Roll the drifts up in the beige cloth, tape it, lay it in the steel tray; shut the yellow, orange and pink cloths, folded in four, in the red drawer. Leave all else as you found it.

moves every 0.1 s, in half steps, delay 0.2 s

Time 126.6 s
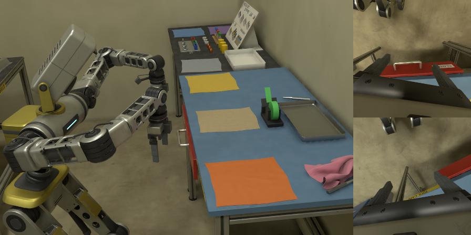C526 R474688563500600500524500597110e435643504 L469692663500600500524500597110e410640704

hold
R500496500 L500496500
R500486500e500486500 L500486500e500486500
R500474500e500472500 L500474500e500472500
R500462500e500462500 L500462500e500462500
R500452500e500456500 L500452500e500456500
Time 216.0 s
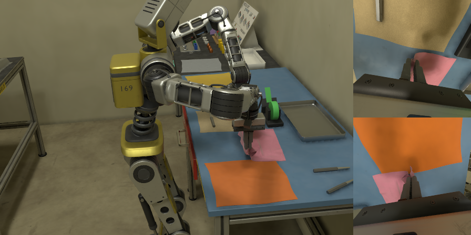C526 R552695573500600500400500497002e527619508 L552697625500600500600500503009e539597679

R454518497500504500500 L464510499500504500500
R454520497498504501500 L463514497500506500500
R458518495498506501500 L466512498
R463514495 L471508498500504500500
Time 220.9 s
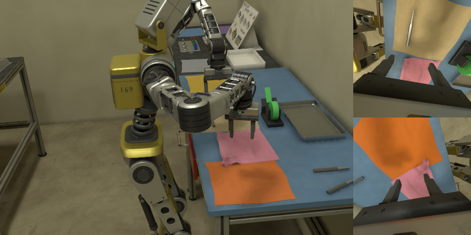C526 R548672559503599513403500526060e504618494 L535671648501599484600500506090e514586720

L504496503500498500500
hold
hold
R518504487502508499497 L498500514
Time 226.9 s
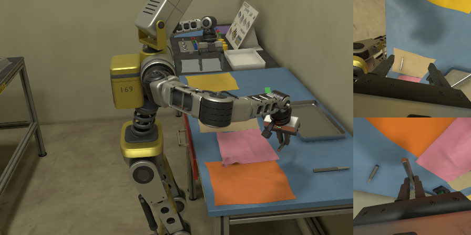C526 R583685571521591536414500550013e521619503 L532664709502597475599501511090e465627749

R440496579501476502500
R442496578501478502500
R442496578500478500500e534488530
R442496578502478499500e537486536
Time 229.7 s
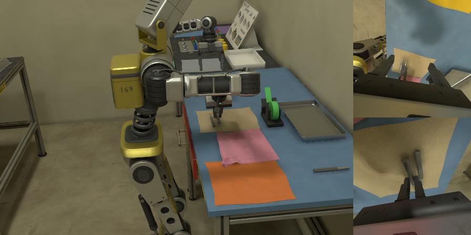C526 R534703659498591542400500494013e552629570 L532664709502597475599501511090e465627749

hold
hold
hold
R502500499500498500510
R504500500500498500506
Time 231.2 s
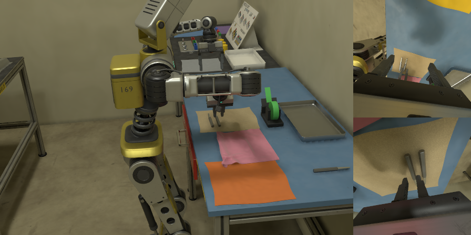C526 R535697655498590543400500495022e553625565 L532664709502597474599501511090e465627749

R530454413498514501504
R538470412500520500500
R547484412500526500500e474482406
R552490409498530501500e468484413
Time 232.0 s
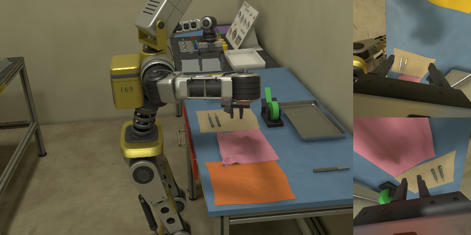C526 R553685618512591540404500528026e542615527 L532664709502597474599501511090e465627749

R553490411498530501500
R556494412498530501500
R559498415498532501500e461500459
R564502419498536501500e468496469
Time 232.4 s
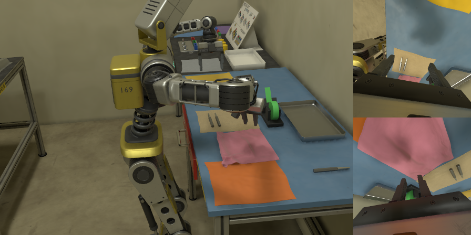C526 R565683599520591536412500548030e532616512 L532664709502597474599500511090e465627749

R566504425498538501503
R568506428498538501500
R568506428498536501500
R567508427498538501500
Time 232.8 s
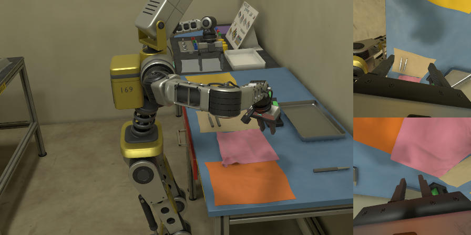C526 R579684582528592529429499570033e526616507 L532664709502597475599501511090e465627749

R567508427498538501500
R568506428498538501500
R568506428498538501503e507500506
R566506429498538501500e515496513
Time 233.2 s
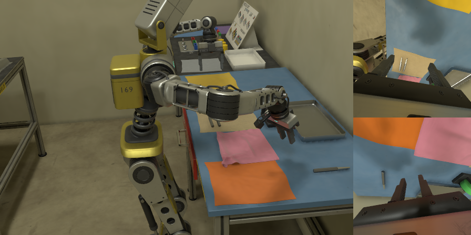C526 R594686566533592519451499587033e526618506 L532664709502597475599500511090e465627749

R567512431498536501500
R576526449498534501500
R580544469500534500500
R576552484499530498500
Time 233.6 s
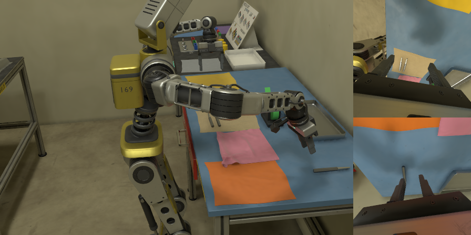C526 R609689553536593509476500597036e530619510 L532664709502597475599500511090e465627749

R565550487499522498500
R543544493499512498500
R524538500
R510522502
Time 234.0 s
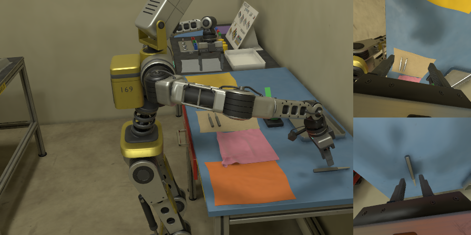C526 R622699549537593503493500600036e539625521 L532664709502597475599501511090e465627749

R503508501
hold
hold
R501514502e503500505
R502524504
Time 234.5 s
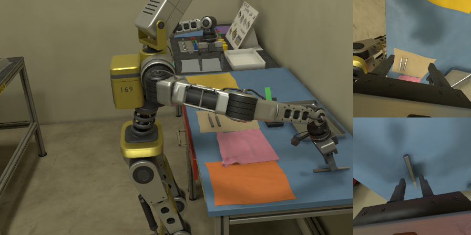C526 R624702550538593503493500600036e540627522 L532664709502597475599501511090e465627749

R502520504
hold
hold
hold
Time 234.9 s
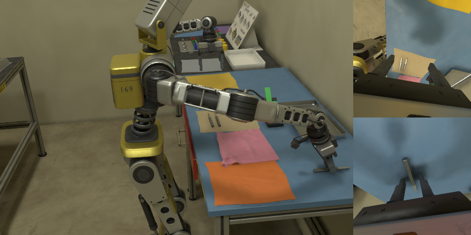C526 R624706550537593503493500600036e541628524 L532664709502597475599501511090e465626749

R500500500500500500464
hold
hold
hold
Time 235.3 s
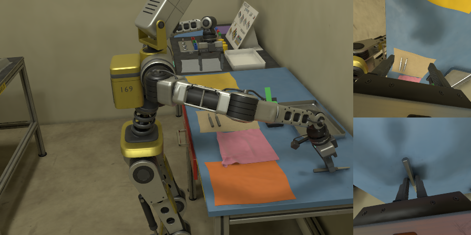C526 R624706550538593503493500600013e541628524 L532664709502597475599501511090e465626749

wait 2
R494476501
R486454502500498500500
R470446516500486500500
R454456533500474500500
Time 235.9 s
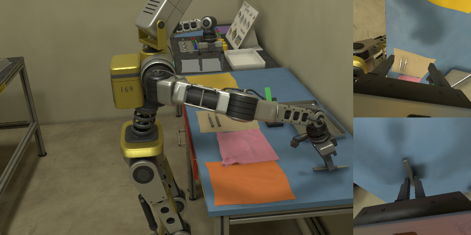C526 R623701550538593503492500600013e540625521 L532664709502597475599501511090e465626749

R443464542502466499500
R438470547502464499500e471480467
R436472548500462500500e475476474
R436472548500462500500
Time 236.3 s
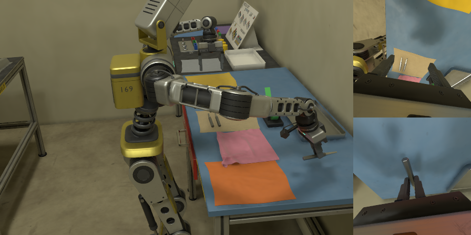C526 R611693558537592512470500596013e534621514 L532664709502597475599501511090e465626749

R436474548500462500500
R435474550502464499500
R435482559502464499500
R433490569502466499500
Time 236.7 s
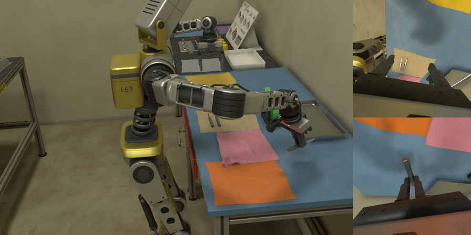C526 R597687569533592521445500584013e529618509 L532664709502597475599501511090e465626749

R431496574502466499500
R431496574502466499500e509494509
R431496574503466501500e513488514
R431496574503466501500e517492518
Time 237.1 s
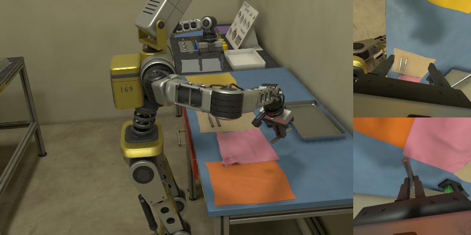C526 R582686584528591530426500567013e529617509 L532664709502597475599501511090e465626749

R430496572500466500500
R430496572502466499500
R430494572502468499500
R430496572502468499500
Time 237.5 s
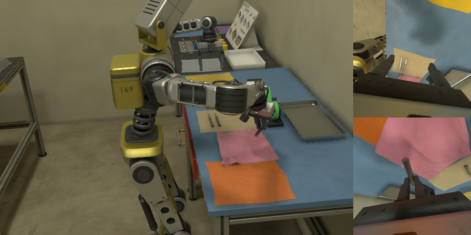C526 R567685599519591537411500547013e533616514 L532664709502597475599501511090e465627749

R431500574502470499500
R434504575502474499500e539496559
R438510575500478500500e541496565
R440514574501480502500e539504570
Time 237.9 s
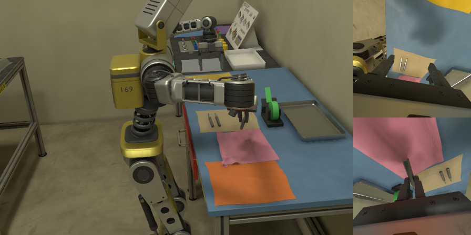C526 R553685615512591541403500526013e541616524 L532664709502597475599501511090e465627749

R439514577501480502500
R439514577500482500500
R441514576500482500500
R441516576502482499500
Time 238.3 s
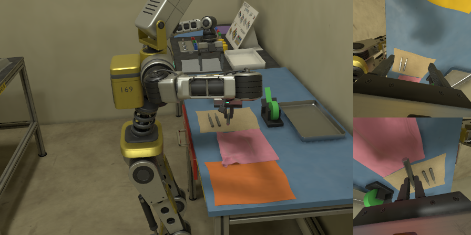C526 R539688632505591542401500512013e549617541 L532664709502597475599501511090e465627749

R440518574502482499500
R442522574500484500500e511516594
R452530567500488500500
R462538555500492500500
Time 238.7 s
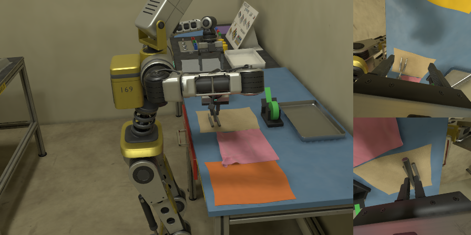C526 R527692648500591542400500499013e553621561 L532664709502597475599501511090e465626749

R472536540500494500500
R480524529
R490512516
hold
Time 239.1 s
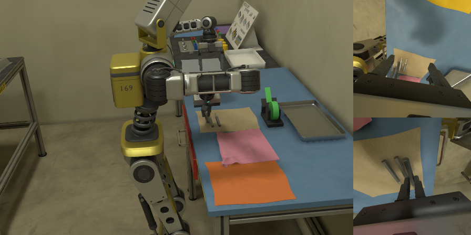C526 R520699658498591542400500494013e552627573 L532664709502597475599501511090e465626749

hold
hold
R497508499
R496518500
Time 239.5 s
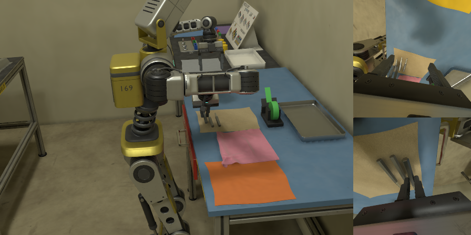C526 R520700658498591542400500494013e552628574 L532664709502597475599501511090e465626749

R497524499
R499522498
R499512498
R500504500
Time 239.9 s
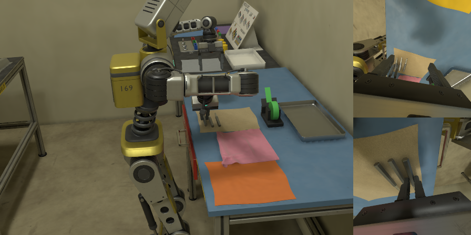C526 R519704658498591542400500494013e551631574 L532664709502597475599501511090e465626749

hold
hold
R503498501
R507498501
R509500500
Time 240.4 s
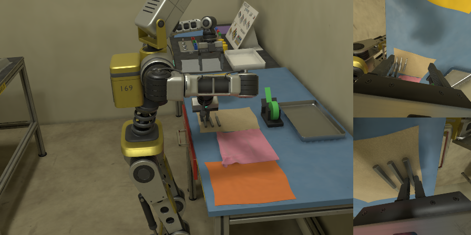C526 R519705658498591542400500494013e551631574 L532664709502597475599501511090e465626749

R511500499
R512500501
R512498501
R509498500
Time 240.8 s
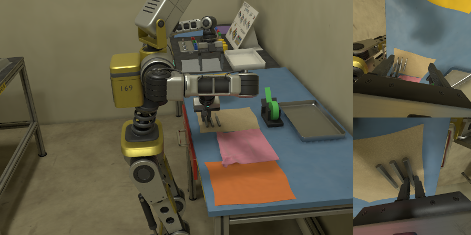C526 R521705658498591542400500494013e551631573 L532664709502597475599501511090e465626749

R509500500
R504500500
hold
hold
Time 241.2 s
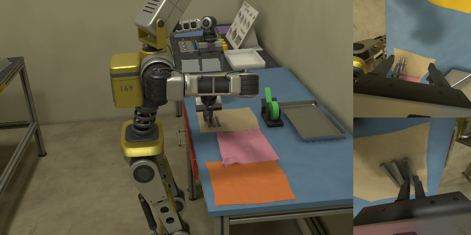C526 R523705658498591542400500494013e552631573 L532664709502597475599501511090e465626749

R500498500
R500492500
R500486500
R502482499
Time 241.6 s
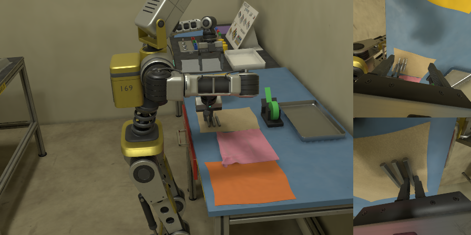C526 R523704658498591542400500494013e552630573 L532664709502597475599501511090e465626749

R504482500
R514488502
R523496502
R529500502
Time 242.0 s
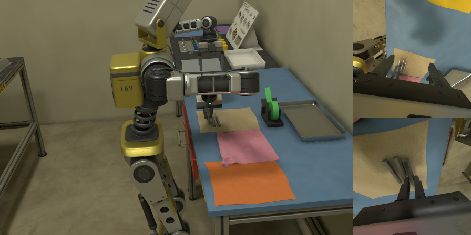C526 R524701658498591542400500494013e552628572 L532664709502597475599501511090e465626749

R529500500
R521500501e501492497
R514500502
R507500501
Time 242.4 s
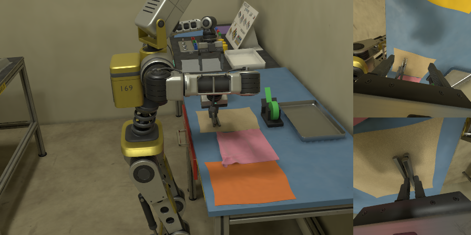C526 R530701659498591542400500494013e552627571 L532664709502597475599501511090e465626749

hold
hold
R502502499
R502506499500502500500
R502508499
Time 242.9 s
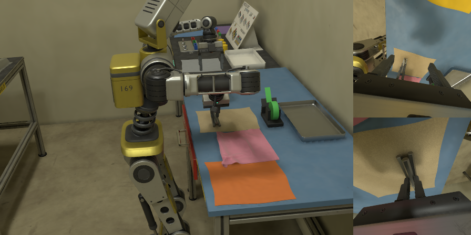C526 R531701659498591542400500494013e552627571 L532664709502597475599501511090e465626749

R501506502500504500500
R501502502
R500500500
hold
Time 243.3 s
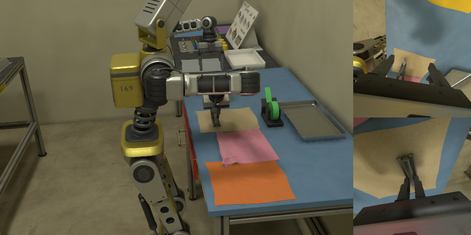C526 R531702659499591542400500496013e552628571 L532664709502597475599501511090e465626749

hold
R500500500500500500510
hold
hold
hold
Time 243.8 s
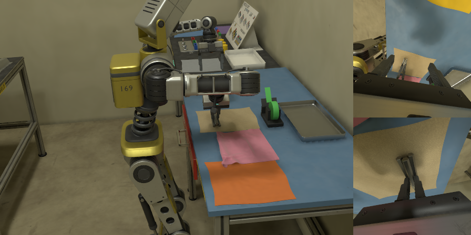C526 R531702659499591542400500497023e552628571 L532664709502597475599501511090e465626749

hold
hold
R500482496
R499466489500500500503
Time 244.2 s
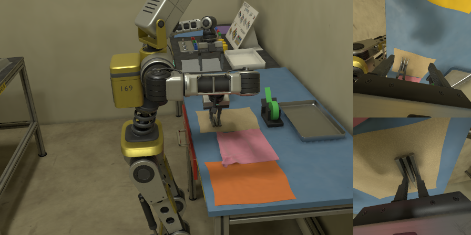C526 R531702659499591542400500497023e552628571 L532664709502597475599501511090e465626749

R493456475496498500500
R482456462487496500500
R474458453482496500500
R470462450480496500500
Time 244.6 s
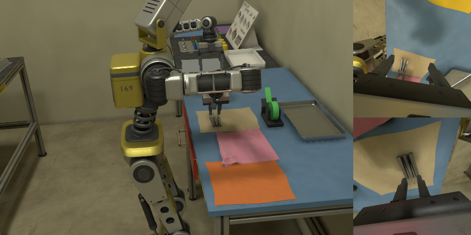C526 R529694654499592538400500495026e552622568 L532664709502597475599501511090e465626749

R475470456484498499500e496460497
R482478471487498500500e497468499
R491490485e498484501
hold
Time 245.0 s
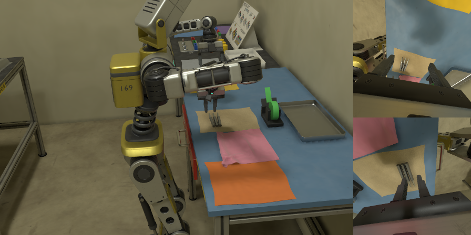C526 R524687645499596527400500493026e552613566 L532664709502597475599501511090e465625748

hold
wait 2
R503500501 L503500501 B499500500
R504500500 L507500501 B497500500
R509498500 L509500500 B495500500
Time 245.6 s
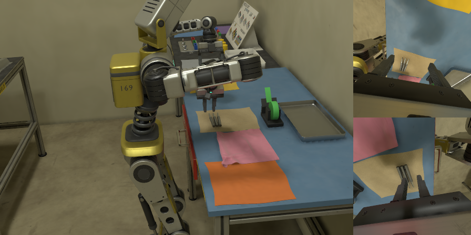C526 R524687644498597526400500493026e552613566 L532664709502597475599501511090e465625748

R512498501 L511500499 B494500500
R516500501 L516500501 B492500500
R521502501 L519500502 B491500500
R522500501 L521500501 B489500500
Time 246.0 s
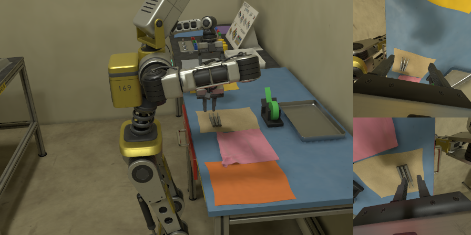C526 R524687644498597526400500493026e549613565 L532664709502597475599501511090e465623748

R523500502 L523500502 B488500500
R526500503 L525500502 B486500500
R528500503 L529500502 B486500500
R529500502 L529500502 B485500499
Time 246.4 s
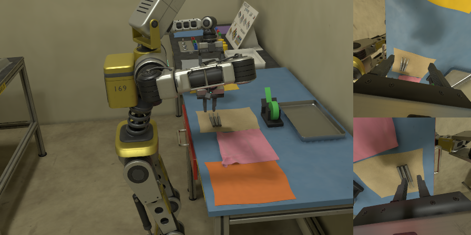C526 R524687644498597526400500493026e544614564 L532664709502597475599501511090e464620748

R531500501 L531500501 B484500499
R531500501 L532500503 B483500500
R532500503 L532498503 B484500500
R532500503 L532500503 B484500500
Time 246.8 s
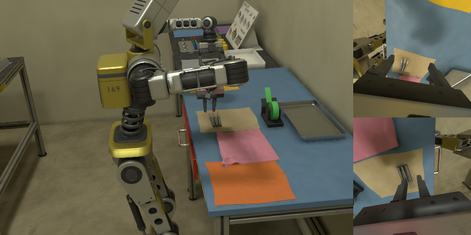C526 R524687644498597526400500493026e537615561 L532664709502597474599501510090e463616747

R534500502 L532500503 B484500500
R531500501 L530500503 B484500500
R528500503 L529500502 B484500500
R528500503e500500504 L529500502 B485500499
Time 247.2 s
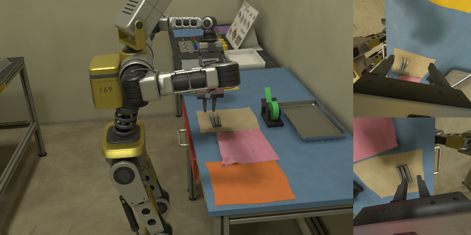C526 R524687644498597526400500493026e531616560 L532664709502597474599501510090e462613745

R526500503e500498504 L527498501 B487500499
R525500502 L525500502 B488500500
R522500501 L523500502 B489500500
R518500500 L519500502e514488493 B490500500
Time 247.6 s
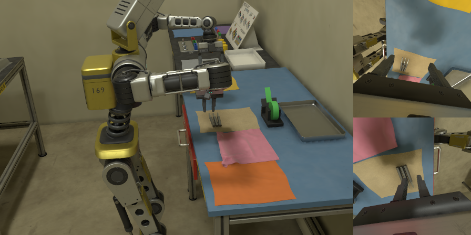C526 R524687644498597526400500493026e525617560 L532664709502597474599501510090e462611743

R514500502 L513500500 B492500500
R513500500 L512500501 B494500500
R510500502 L510500502 B496500500
R507500501 B497500500
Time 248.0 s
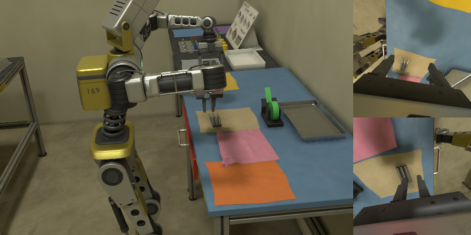C526 R523687644498597526400500493026e521617560 L532664709502597474599501510090e461609742

L502500499
hold
hold
L499502498500500500493
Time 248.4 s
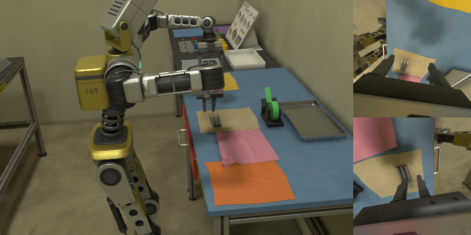C526 R523687644498597526400500493026e520617560 L532664709502597474599501510090e461609741

R498504501 L493514486
R496510500 L486528471502502499487
R492518502498500501500 L481542458
R492520502497500499500 L474550450502502499487
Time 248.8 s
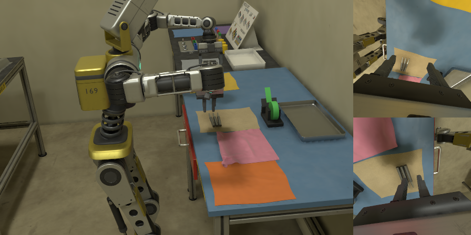C526 R523687644498597526400500493026e521618560 L531666707502597475599500510070e461609741

R491520500497500499500 L473556446503502501500
R491520500 L474556444503502501487
R491522500498500501500 L474554444
R491522500496500500500 L474554444502502499491
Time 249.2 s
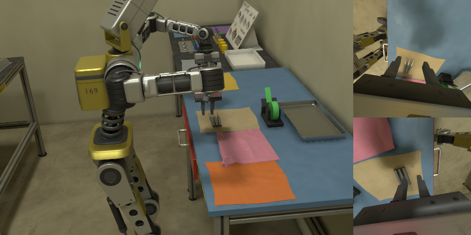C526 R521692644498597524400500493026e521620561 L526677696502597477600500508044e462612741

R492520502 L473556446
R492520502 L476556449502502499495
R494518501498500501500 L478554453e525528493
R493516499 L481548458500500500497
